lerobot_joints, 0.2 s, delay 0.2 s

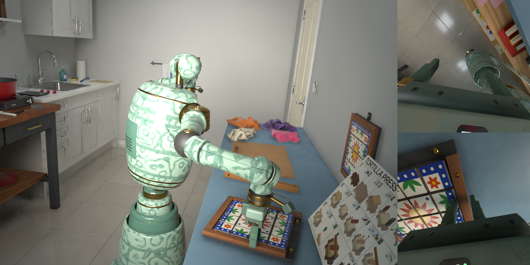R joints 105 127 -93 64 -125 107 -48, 36 -778 39, 1 0 -100, -75 -66 0, 30. L joints 118 86 -80 138 160 -134 105, 320 340 166, 0 0 -100, 0 -100 0, 110. Torso joints 249. Base. Camera -494 -1415 569, 44 86 -26, 90 -44 7
{"right_j1.pos": 104.8, "right_j2.pos": 127.0, "right_j3.pos": -93.4, "right_j4.pos": 64.1, "right_j5.pos": -125.1, "right_j6.pos": 107.0, "right_j7.pos": -48.3, "right_grip.pos": 27, "left_j1.pos": 117.8, "left_j2.pos": 85.6, "left_j3.pos": -80.4, "left_j4.pos": 138.3, "left_j5.pos": 160.1, "left_j6.pos": -134.1, "left_j7.pos": 105.5, "left_grip.pos": 100, "t1.pos": 248.7, "forward.pos": 0.0, "left.pos": 0.0, "turn_left.pos": 0.0}

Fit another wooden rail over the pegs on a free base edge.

{"right_j1.pos": 104.6, "right_j2.pos": 127.9, "right_j3.pos": -91.5, "right_j4.pos": 67.8, "right_j5.pos": -126.7, "right_j6.pos": 109.2, "right_j7.pos": -46.7, "right_grip.pos": 27, "left_j1.pos": 118.0, "left_j2.pos": 85.5, "left_j3.pos": -80.3, "left_j4.pos": 138.2, "left_j5.pos": 160.6, "left_j6.pos": -134.4, "left_j7.pos": 105.8, "left_grip.pos": 100, "t1.pos": 247.4, "forward.pos": -0.1, "left.pos": 0.0, "turn_left.pos": 0.0}
